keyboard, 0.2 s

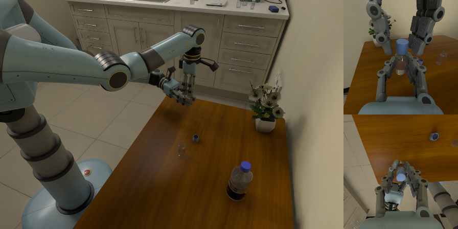R 74 467 703, 0 100 1, -41 0 -91, 38. L 84 514 695, 75 14 -65, -66 0 -75, 22. Camera 617, 0 65 76, 100 1 0

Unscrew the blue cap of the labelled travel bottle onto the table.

R> e23 L> x22
